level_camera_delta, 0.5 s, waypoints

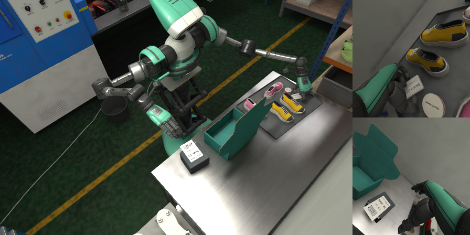R -113 862 595, 20 97 -16, 76 -25 -59, 96, tips 15 -12 123, 21 106 124, 4 106 125, -13 107 122, -28 104 102. L 656 1155 984, 0 100 0, -21 0 98, 35, tips 15 -13 111, 15 -81 112, 6 -44 75, -10 -40 66, -22 -39 60. Base. Camera 2065, -8 79 60, 100 10 0

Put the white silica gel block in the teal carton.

R500500500t500500500i500500500r500500500l500500500 L500512500500500500501t500499498i500501498m500501500r500500500l500500500 B500500500
